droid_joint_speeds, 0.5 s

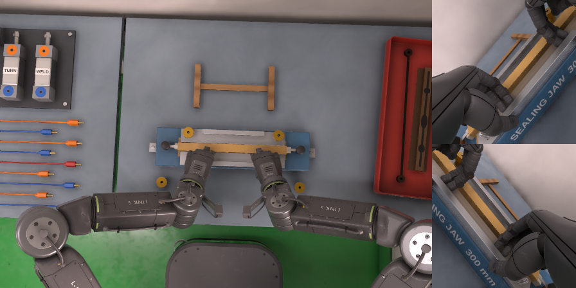R joints 115 34 -126 127 42 -56 98, 487 -65 56, 14 4 -99, 95 27 14, 13, tips 13 22 105, 19 49 106, 5 47 105, -8 36 47, -18 35 43. L joints 111 36 -121 127 42 -60 96, 485 66 56, 14 -4 -99, -96 25 -14, 14, tips 13 -23 105, 20 -52 105, 5 -47 105, -8 -36 47, -18 -35 43. Torso joints 600. Base. Camera 404 35 1240, 11 1 -99, 3 -100 0

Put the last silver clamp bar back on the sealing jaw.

[0.00, 0.00, 0.00, 0.00, 0.00, 0.00, 0.00, 0.72, 0.000, 0.001, 0.000, 0.000, 0.013, -0.002, 0.002, 0.015, 0.000, 0.000, -0.002, 0.010, -0.001, -0.002, 0.007, 0.00, 0.00, 0.00, 0.00, 0.00, 0.00, 0.00, 0.73, 0.000, 0.001, 0.000, 0.000, -0.009, 0.002, 0.000, -0.017, 0.002, 0.000, 0.005, 0.011, 0.001, 0.005, 0.013, 0.000, 0.000, 0.000, 0.000]
